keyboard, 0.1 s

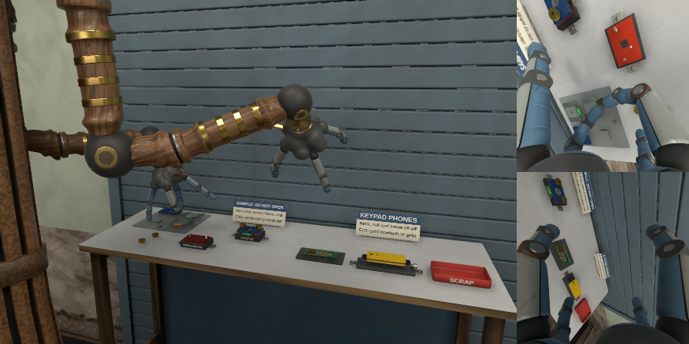R 146 221 1122, 23 59 77, 90 -43 6, 195, tips 0 -110 179, 109 0 179, 0 109 179, -109 0 179. L -286 465 1392, 28 94 17, 9 15 -98, 6, tips 0 13 163, 128 0 172, 0 -13 163, -121 0 174. Base. Camera 571, 0 23 97, 100 0 0

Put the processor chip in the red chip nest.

L> d4 f2 s5 k2 q4 j1 x6
